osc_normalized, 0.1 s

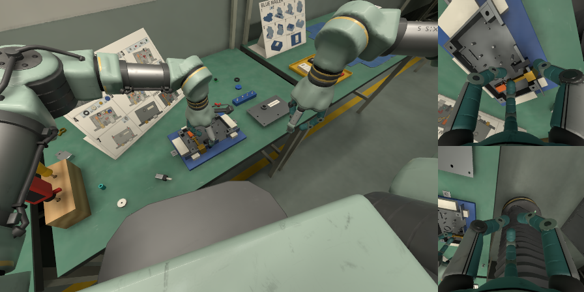R 347 -335 169, 0 0 -100, -100 0 0, 20, tips 0 -12 147, 18 11 147, -18 10 146. L 481 -86 66, 6 -6 -100, -97 -25 -4, 41, tips 0 51 147, 15 -9 146, -15 -9 147. Base. Camera 94 -24 541, 54 -17 -82, -29 -96 0

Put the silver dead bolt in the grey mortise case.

[0.000, 0.000, 0.000, 0.000, 0.000, 0.000, 0.72, 0.000, 0.000, 0.000, 0.000, 0.000, 0.000, 0.000, 0.000, 0.000, -0.010, -0.001, 0.035, 0.000, 0.000, 0.000, 0.32, 0.000, -0.060, -0.001, 0.070, -0.043, 0.000, -0.075, -0.038, 0.000, 0.000, 0.000, 0.000]
